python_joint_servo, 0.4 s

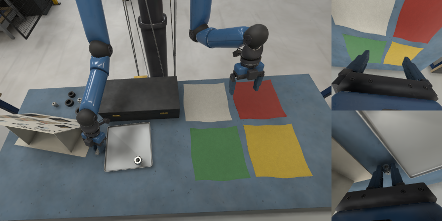R joints 11 16 65 -5 -60 14, 596 -332 23, 35 -15 -93, 39 92 0, 25. L joints 26 1 124 2 -104 -25, 445 382 228, 32 11 -94, -2 99 11, 94. Torso joints 837. Base. Camera 806 29 788, -46 0 -89, 8 100 -4
right.servo_j([0.189, 0.284, 1.140, -0.089, -1.046, 0.247])
right.gripper.move(0.025)
left.servo_j([0.449, 0.014, 2.156, 0.038, -1.821, -0.432])
left.gripper.move(0.094)
torso.move(0.837)
base.move(0.000, 0.000, 0.000)

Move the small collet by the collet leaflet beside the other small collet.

right.servo_j([0.187, 0.256, 1.320, -0.083, -1.198, 0.234])
right.gripper.move(0.000)
left.servo_j([0.450, 0.014, 2.157, 0.039, -1.821, -0.433])
